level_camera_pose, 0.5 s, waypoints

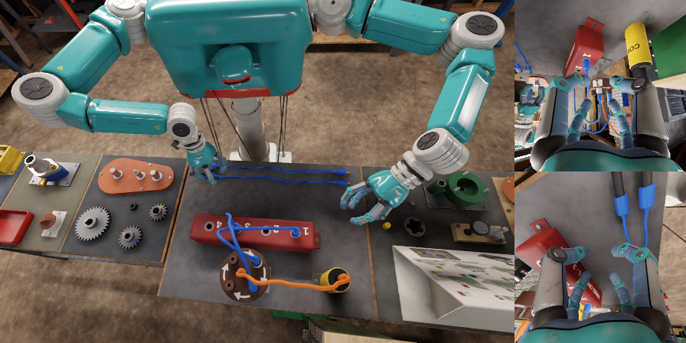R -197 669 344, 13 97 -20, 94 -5 35, 46, tips 0 -30 123, 30 0 123, 0 30 123, -30 0 123. L 185 581 182, -63 71 -32, 76 46 -46, 41, tips 0 27 123, 27 0 123, 0 -27 123, -27 0 123. Base. Camera 1628, -7 89 46, 100 8 0
R451667336513597480594495535046t500500500i500500500m500500500r500500500 L546645296437571468576546454041t500500500i500500500m500500500r500500500 B500500500

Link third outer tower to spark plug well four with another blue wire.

R446676346488599502580509559046 L550657319479597489578510438041t500499500i499500500m500501500r501500500
